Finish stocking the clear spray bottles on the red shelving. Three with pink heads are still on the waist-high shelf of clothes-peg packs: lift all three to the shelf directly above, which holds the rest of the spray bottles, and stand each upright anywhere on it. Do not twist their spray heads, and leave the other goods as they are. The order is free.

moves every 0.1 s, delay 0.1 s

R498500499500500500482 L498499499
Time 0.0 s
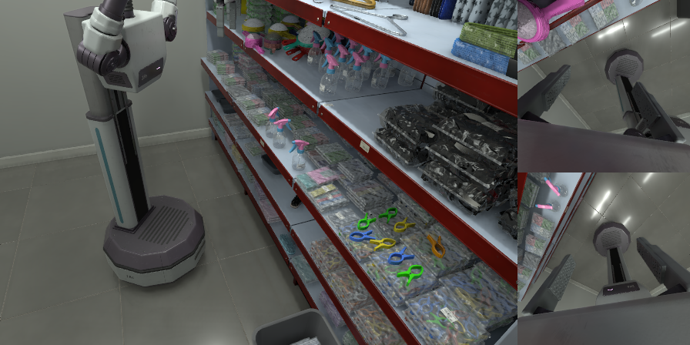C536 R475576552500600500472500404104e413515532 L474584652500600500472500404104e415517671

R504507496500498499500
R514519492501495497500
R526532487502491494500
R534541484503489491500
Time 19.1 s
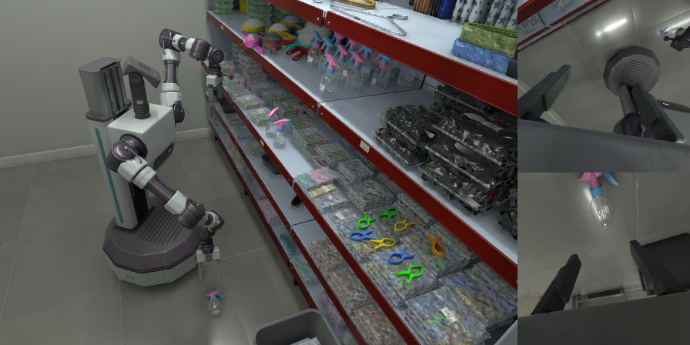C536 R455852502513584447597500523082e438744503 L451684648500600500472500404104e395619677

R499521500e500521500 L499521500e502521500
R500527500e499526502 L499527499e503525503
R500527500e499526502 L499528499e503525503
R500526500e499525502 L499525499e503525502
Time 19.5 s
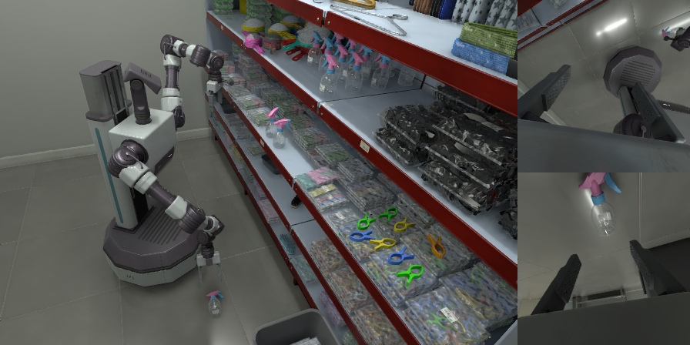C536 R455861502512584447597500523082e437751503 L451693648500600500472500404104e396625678

R500525500e500524501 L499523500e502524501
R499523500e500523500 L499522500e501523499
R500522500e500523500 L499523500e501523499
R500522500e500523499 L499522499e501522498
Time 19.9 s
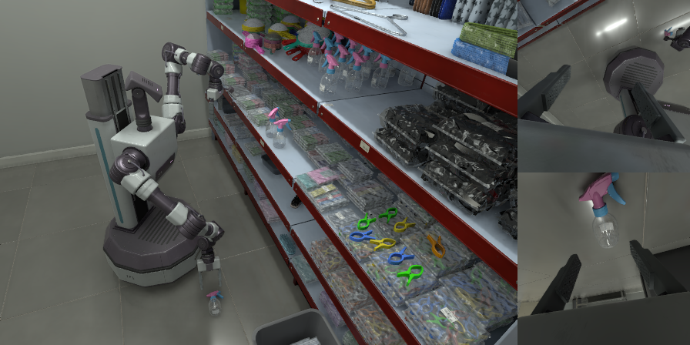C536 R455870502512584447597500523082e437761504 L451703648500600500472500404104e396635679

R500521500e500522499 L499520499e501522498
R499516500e502519497 L499516500e499519494
R500509500e502512497 Le499512495
hold
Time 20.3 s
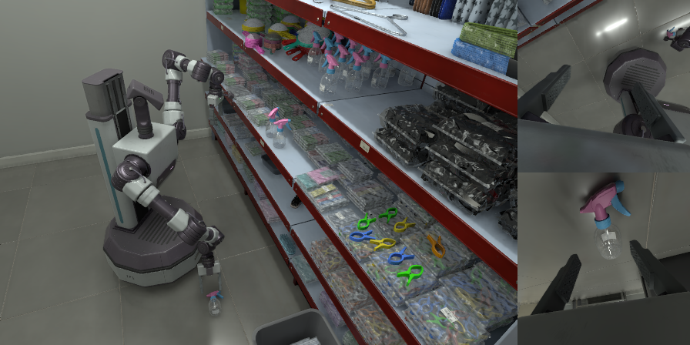C536 R455878502513584447597500523082e438769503 L451710648500600500472500404104e396644678

L499499499
hold
hold
hold
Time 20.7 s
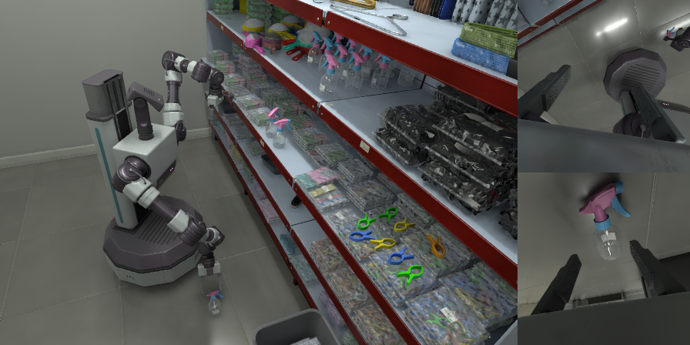C536 R455878502513584447597500523082e438770503 L451710648500600500472500404104e396645677

R502504496503500501500
R505509492505499501500e495499486
R508515486506499501500e490503483
R508520485505499501500e489506487
R507522484
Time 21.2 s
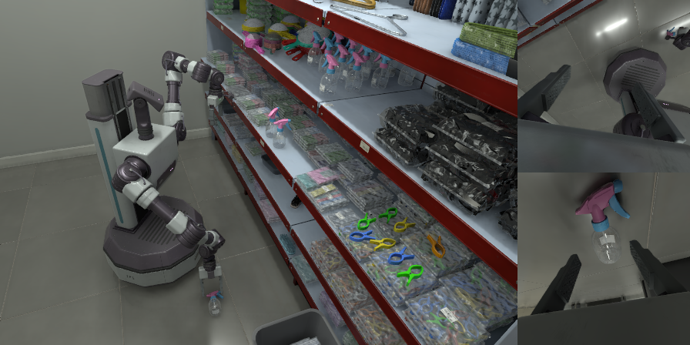C536 R456881499511587452597500524082e436770499 L451710648500600500472500404104e396645677

R505523486502499500500
R503521489e488515502
R502519489
R500516491
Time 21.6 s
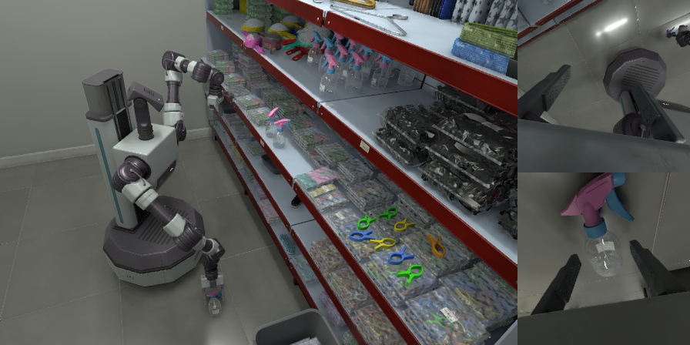C536 R459890493511588454597501525082e433774498 L451710648500600500472500404104e396645677

R502512494
R502508496
R500506496
hold
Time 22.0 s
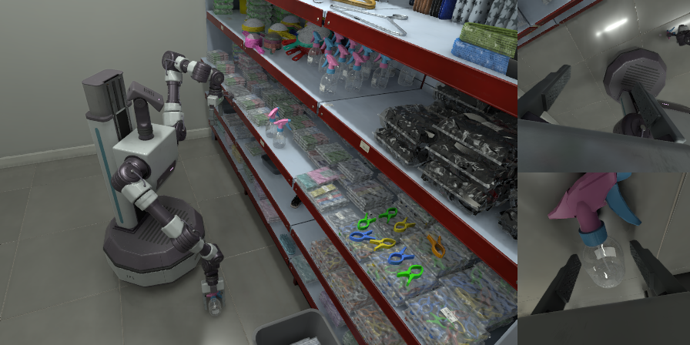C536 R460895491511588454597501525082e430778500 L451710648500600500472500404104e396645677

R500501499
hold
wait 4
R500500501
hold
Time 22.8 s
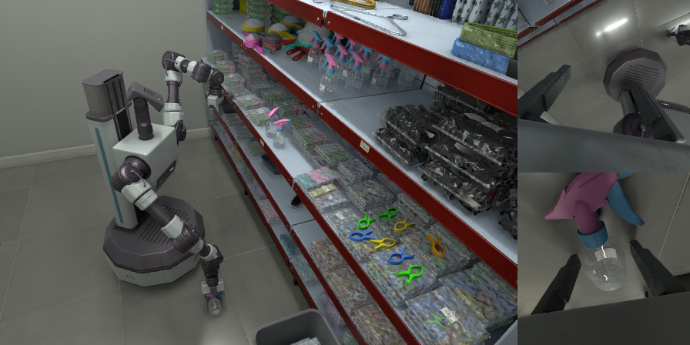C536 R460896490511588454597500525082e430779500 L451710648500600500472500404104e396645677

hold
hold
R500500500500500500472
hold
hold
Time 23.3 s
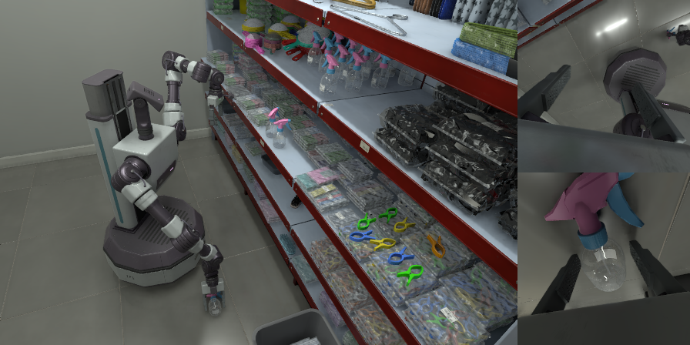C536 R460896490511588454597500525078e430779501 L451710648500600500472500404104e396645677

hold
hold
hold
hold
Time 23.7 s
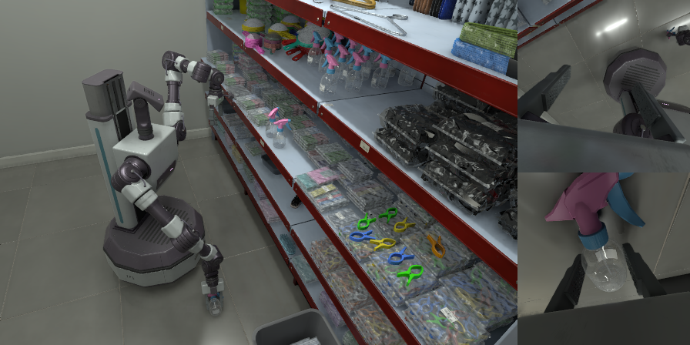C536 R460896490511588454597500525058e430779501 L451710648500600500472500404104e396645677

R500499500500500500493
R500498500500500500504
R500491500
R500482500
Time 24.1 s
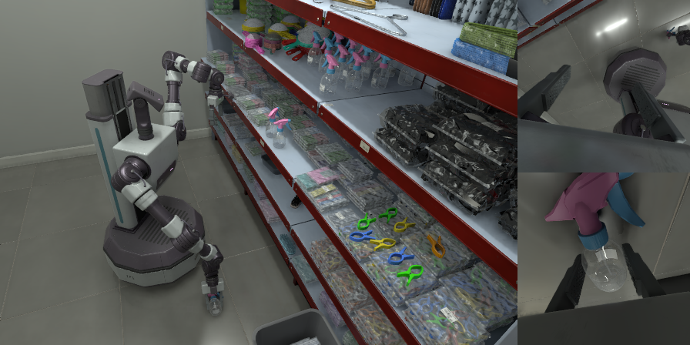C536 R460896490511588454597501525058e430779501 L451710648500600500472500404104e396645677

R501470500
R500463499
R500457499
R500458499e508475479
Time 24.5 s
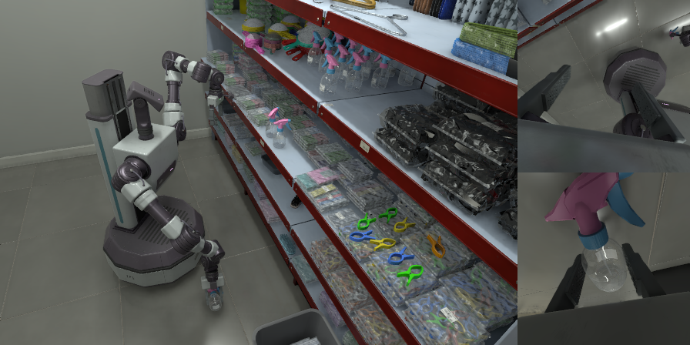C536 R460885490511588454597500525058e432772493 L451710648500600500472500404104e396645677

R500464500
R500474500
R499486499
hold
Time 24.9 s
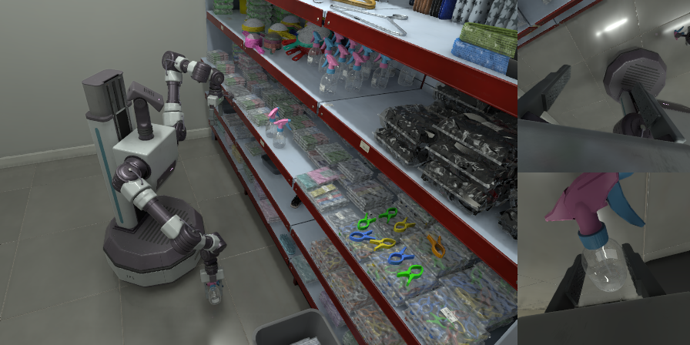C536 R460872490511588455597500525058e434764486 L451710648500600500472500404104e396645677

hold
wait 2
R500499500
R500497500 L499498500
R500494500e501495501 L499495500e501495500
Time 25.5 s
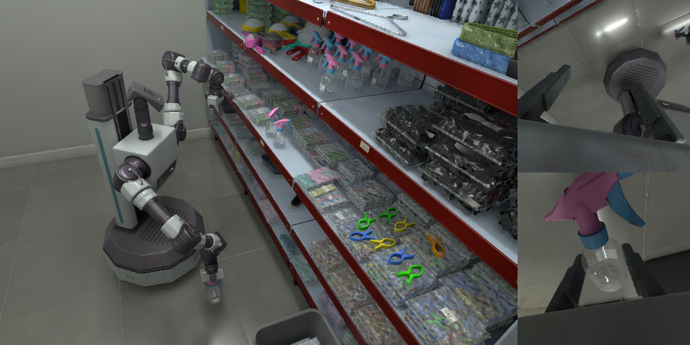C536 R460871490511588454597501525058e435763486 L451710648500600500472500404104e396645677

R500491500e500491502 L499491500e501490500
R500488501e500488502 L499487500e502486500
R499485501e500485501 L499484500e502484500
R500480500e500481501 L499480500e502481500
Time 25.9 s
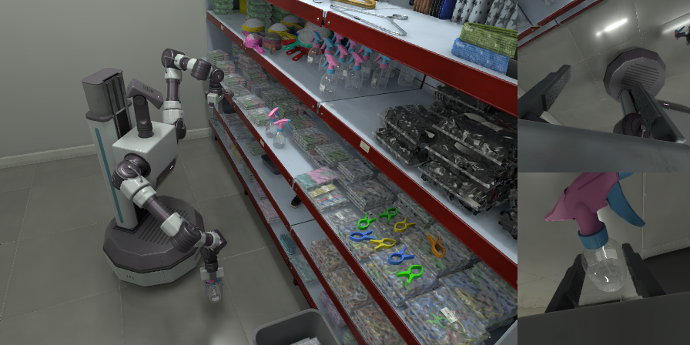C536 R460868490511588454597501525058e435760486 L451707648500600500472500404104e395642677

R500477499e500478500 L499477500e502477499
R500474500e500476500 L499474499e501475498
R499472500e500475499 L499471499e500474496
R500470500e501474499 L499470500e500473495
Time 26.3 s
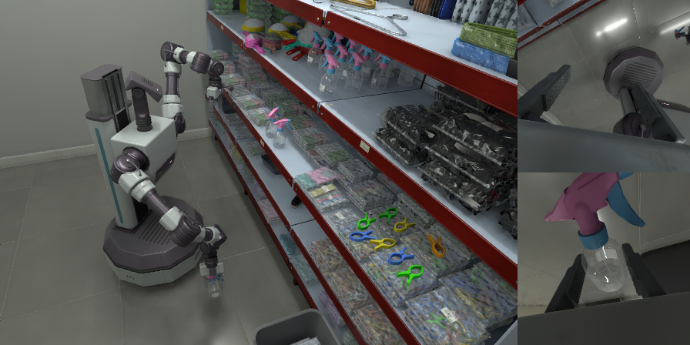C536 R460859490511588454597501525058e435752486 L451698648500600500472500404104e395634677

R500474500e500476500 L499474500e501475498
R500476500e500477501 L499476500e501476499
R499477500e500477501 L499477500e502477500
R500475500e500476500 L499475500e501476499
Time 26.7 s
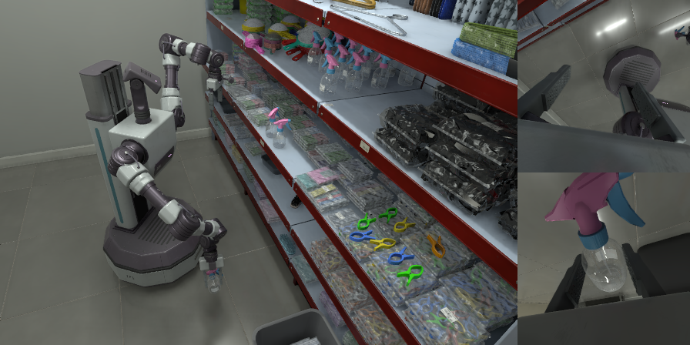C536 R460849490511588454597501525058e435742485 L451687648500600500472500404104e395624676

R500476500e500477500 L499476500e502476500
R500475500e500476500 L499475500e501476499
R499477500e500478501 L499477500e502477500
R500476500e500477500 L499476500e501476499
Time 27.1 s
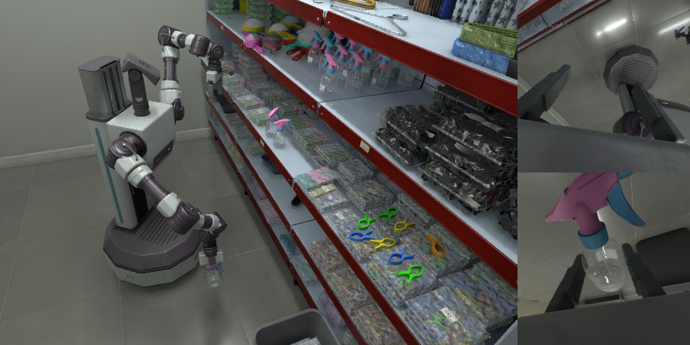C536 R460839490511588454597501525058e435733485 L451678648500600500472500404104e395614676

R500476500e500477501 L499477500e502476500
R500475500e500476501 L499475499e502476499
R499476500e500477501 L499476499e502477500
R499477500e500477501 L499477500e502477500
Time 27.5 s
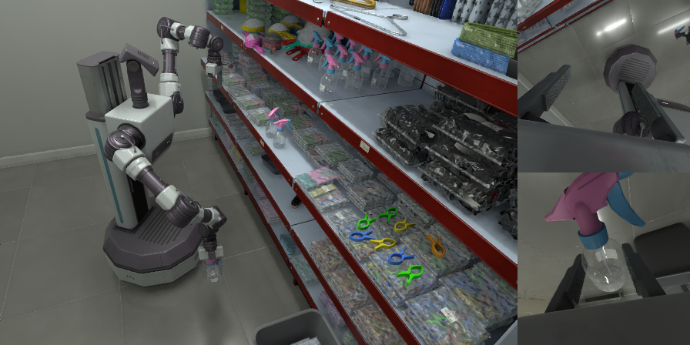C536 R460830490511588454597501525058e435724485 L451669648500600500472500404104e395605676

R499478499e500478501 L499478500e502477501
R500476500e500477501 L499476500e501476499
R500475500e500477501 L499475500e501476499
R500476500e500477501 L499476500e502477500
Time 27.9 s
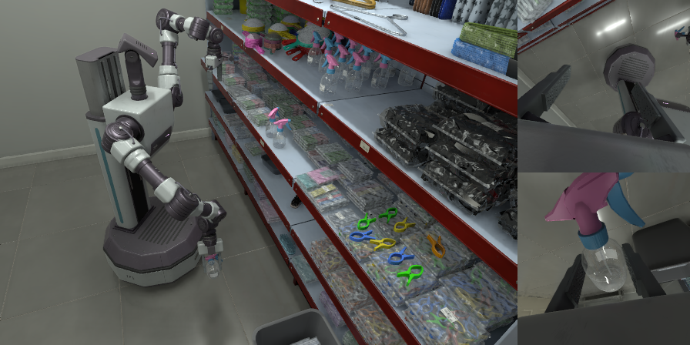C536 R460821490511588454597501525058e435715485 L451660648500600500472500404104e395596676

R499476500e500477500 L499475500e502476499
R499476500e500477501 L499476500e502476499
R500476500e500477501 L498476499e502476500
R500476499e500477501 L498476499e502476500
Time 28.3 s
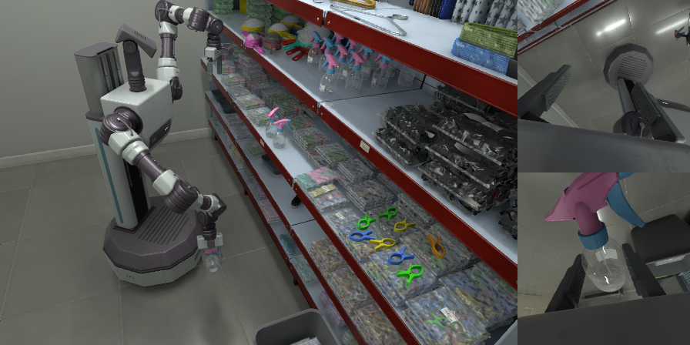C536 R460813490511588454597501525058e435706485 L451652648500600500472500404104e395587676

R500475500e500476500 L499475500e501475499
R499476500e500477501 L499476500e502476500
R499476500e501477501 L499476500e502476500
R499476500e501477501 L499476500e502476500
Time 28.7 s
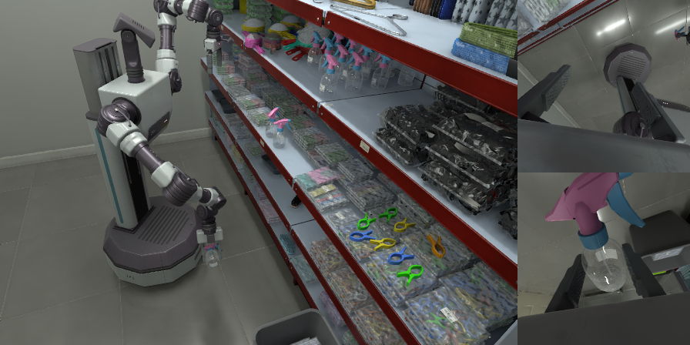C536 R460803490511588454597501525058e435696485 L451642648500600500472500404104e395578676

R500475500e501476501 L499475500e502476499
R500476500e500477501 L498476499e502476500
R500475500e500477501 L498476499e502476499
R499475500e500477500 L499476500e501476499
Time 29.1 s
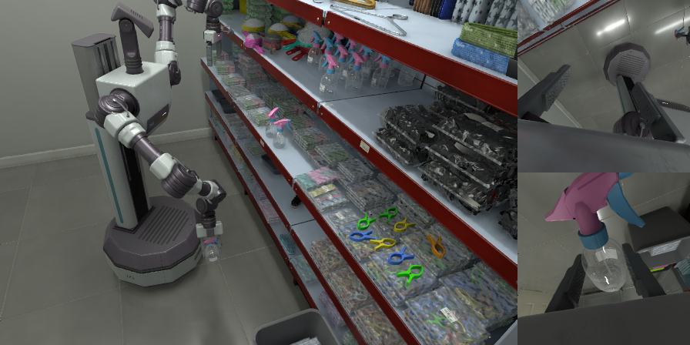C536 R460794490511588454597501525058e435687485 L451632648500600500472500404104e395569676

R499476500e500477500 L499476500e502476499
R499477500e500477501 L499476500e502476500
R499476500e500477501 L499475499e502476500
R499475500e501476501 L499475500e502476499
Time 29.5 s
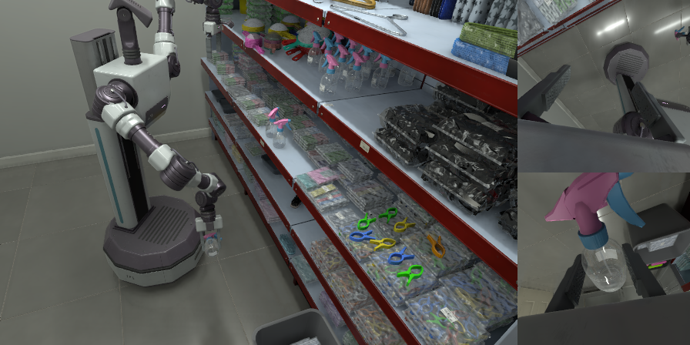C536 R460784490511588454597501525058e435678485 L451623648500600500472500404104e395560676

R500476500e500477501 L498476500e502477499
R500478500e500478501 L498478500e502477500
R500481500e500480503 L498481499e503479503
R499484500e500482503 L499485499e504482504
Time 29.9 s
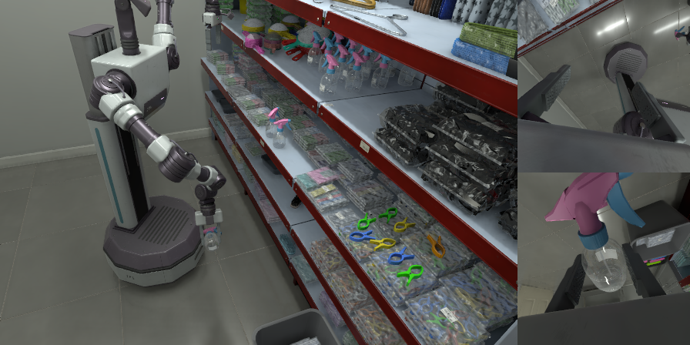C536 R460776490511588454597501525058e435669485 L451614648500600500472500404104e395551676

R499488500e500487502 L499488500e504486503
R498492500e500493501 L499492500e502491500
Le502496499
hold
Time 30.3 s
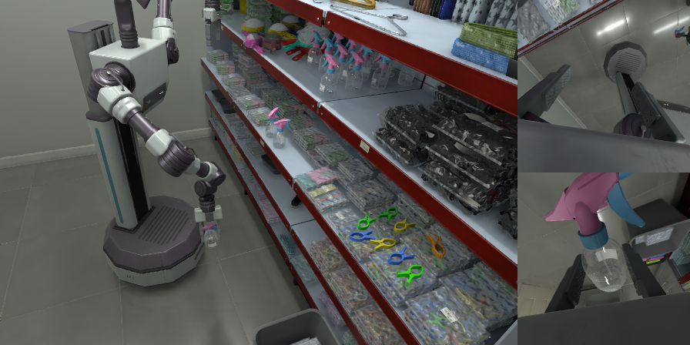C536 R460772490511588454597501525058e435663486 L451611648500600500472500404104e396545678

R500498499
hold
hold
hold
R504493504502502499500
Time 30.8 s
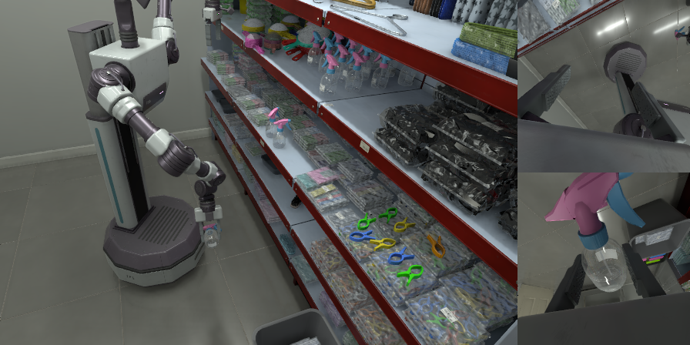C536 R460771490511588454597501525058e435663486 L451611648500600500472500404104e396545678

R509486508505503498500
R515477514508505496500
R518471517510506495500
R523464521512507494500
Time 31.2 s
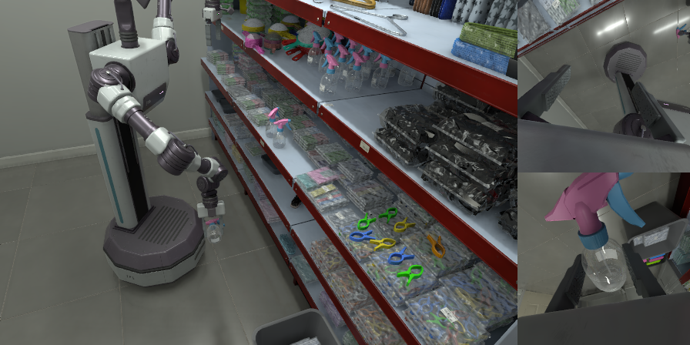C536 R463767493512590459598497521058e435660484 L451611648500600500472500404104e396545678

R526459523514508494500
R528456525515509493500
R528454526516509493500
R527453526515508493500e501474487
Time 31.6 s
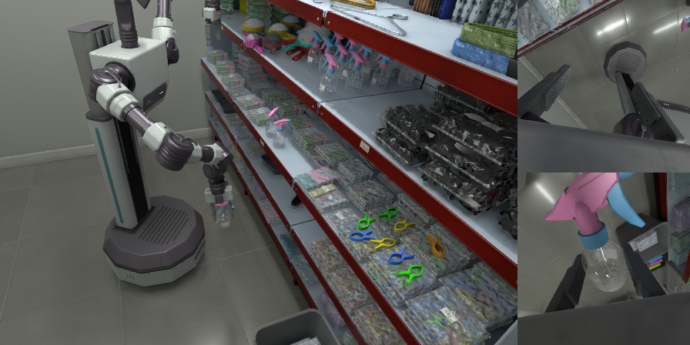C536 R474750504516596476599485507058e436651477 L451611648500600500472500404104e396545678

R527453525515508492500e501474488
R526452526515508492500
R525452525515508493500
R524450524515508493500
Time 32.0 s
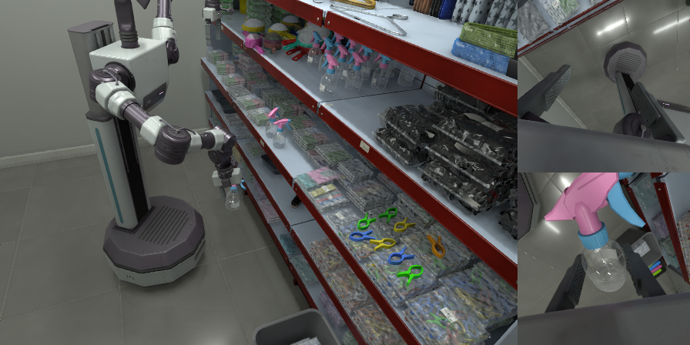C536 R484732514524597494597476492058e437641473 L451611648500600500472500404104e395545677

R524450524516508493500
R523449524516508492500
R522448524515508492500
R522447523515508493500
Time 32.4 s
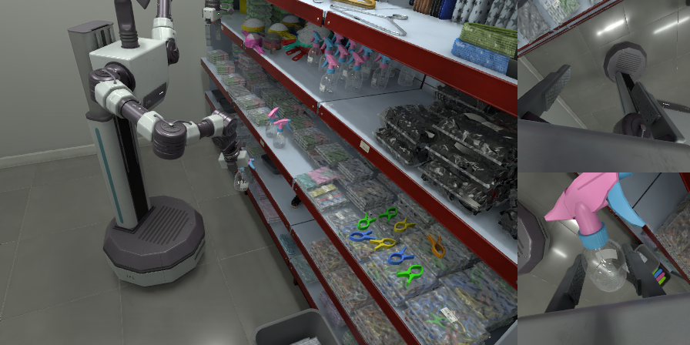C536 R493712524533594511593471476058e436634469 L451610648500600500472500404104e395545677

R522447522515508493500e498482494
R521446522515507493500
R519446522515507492500
R519446521515507493500
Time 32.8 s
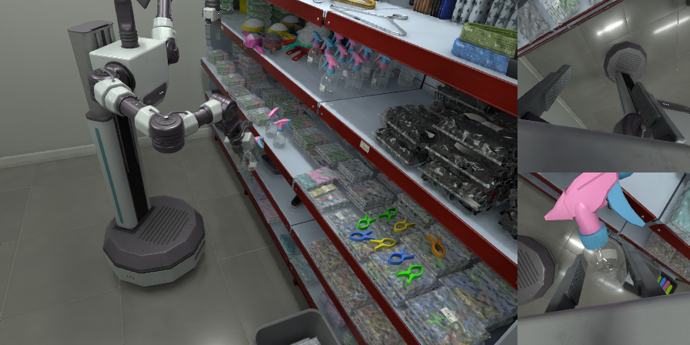C536 R502692533542587525587469461058e435627467 L451610648500600500472500404104e395545678

R519445521516507493500
R518444520516507493500
R517444519515507493500
R516443518515506493500e501486501
